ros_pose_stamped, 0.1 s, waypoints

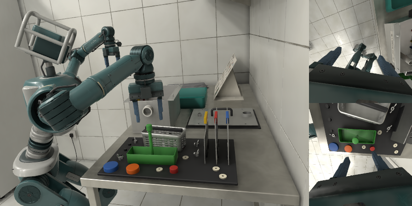R 371 -383 199, 0 0 -100, 97 -22 0, 66. L 327 329 302, 0 0 -100, 49 -87 0, 110. Base. Camera 222 -1132 464, 22 94 -27, 96 -25 -10
right_pose: {position: {x: 0.3715, y: -0.3827, z: 0.1987}, orientation: {x: 0.782, y: 0.623, z: 0.002, w: 0.001}}
right_gripper: {position: 0.0664}
left_pose: {position: {x: 0.3269, y: 0.3291, z: 0.3024}, orientation: {x: 0.967, y: 0.255, z: -0.001, w: 0.002}}
left_gripper: {position: 0.1100}
base: {forward: 0.0000, left: 0.0000, turn_left: 0.000}

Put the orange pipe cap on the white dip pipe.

right_pose: {position: {x: 0.3711, y: -0.3836, z: 0.1797}, orientation: {x: 0.782, y: 0.623, z: 0.000, w: 0.004}}
left_pose: {position: {x: 0.3268, y: 0.3288, z: 0.3018}, orientation: {x: 0.968, y: 0.252, z: -0.004, w: 0.000}}
base: {forward: 0.0000, left: -0.0002, turn_left: 0.000}
